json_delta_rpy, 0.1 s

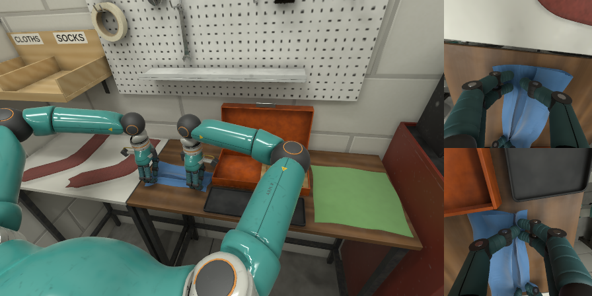R 495 -63 16, -4 1 -100, -99 15 4, 0, tips 0 -5 142, 12 7 145, -12 7 145. L 518 117 16, 5 0 -100, 100 0 5, 9, tips 0 11 142, 12 -15 144, -12 -15 144. Base. Camera -34 -280 596, 77 18 -61, 17 -98 -7

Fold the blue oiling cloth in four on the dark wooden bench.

{"left": {"position": {"x": -0.3, "y": 0.0, "z": 1.1}, "grip": 0.23, "thumb": {"thumb_x": 0.0, "thumb_y": 1.9, "thumb_z": 0.7}, "index": {"index_x": 0.0, "index_y": -2.8, "index_z": 1.1}, "middle": {"middle_x": 0.0, "middle_y": -4.3, "middle_z": 1.5}}}
